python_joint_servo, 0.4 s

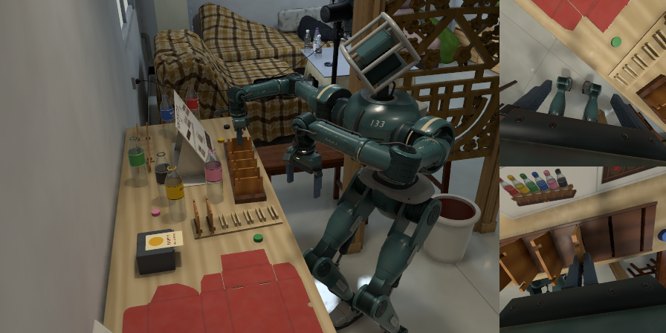R joints 93 112 -89 112 -90 94 30, 250 -543 102, 0 0 -100, -49 -87 0, 5. L joints 105 20 -86 97 105 -97 79, 413 26 206, 0 0 -100, 0 -100 0, 110. Torso joints 299. Base. Camera 1281 943 971, -51 -71 -48, -80 60 -4
right.servo_j([1.631, 1.961, -1.557, 1.962, -1.564, 1.645, 0.518])
right.gripper.move(0.005)
left.servo_j([1.830, 0.341, -1.500, 1.698, 1.835, -1.693, 1.384])
left.gripper.move(0.110)
torso.move(0.299)
base.move(0.000, 0.000, 0.000)

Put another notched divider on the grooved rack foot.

right.servo_j([1.604, 1.964, -1.607, 1.968, -1.591, 1.571, 0.521])
right.gripper.move(0.000)
